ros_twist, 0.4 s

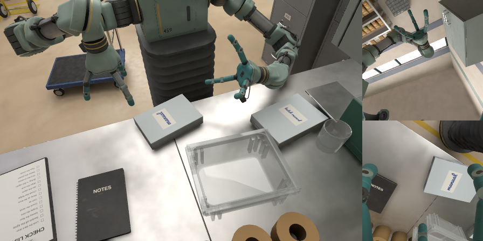R 428 -298 227, 0 0 -100, 0 100 0, 142, tips 0 -82 147, 71 41 147, -71 41 147. L 447 45 205, -1 -93 36, 100 -4 -8, 142, tips 0 109 127, 95 -55 129, -95 -55 129. Camera 1024 -229 717, -63 14 -76, 29 95 -7

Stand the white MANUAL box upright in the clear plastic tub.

right_twist: {linear: {x: 0.000, y: 0.000, z: 0.000}, angular: {x: 0.00, y: 0.00, z: 0.00}}
right_gripper: {position: 0.142}
right_thumb: {thumb_x: 0.000, thumb_y: 0.000, thumb_z: 0.000}
right_index: {index_x: 0.000, index_y: 0.000, index_z: 0.000}
right_middle: {middle_x: 0.000, middle_y: 0.000, middle_z: 0.000}
left_twist: {linear: {x: 0.047, y: -0.117, z: -0.036}, angular: {x: 0.12, y: 1.00, z: 0.41}}
left_gripper: {position: 0.142}
left_thumb: {thumb_x: 0.000, thumb_y: 0.000, thumb_z: 0.000}
left_index: {index_x: 0.000, index_y: 0.000, index_z: 0.000}
left_middle: {middle_x: 0.000, middle_y: 0.000, middle_z: 0.000}
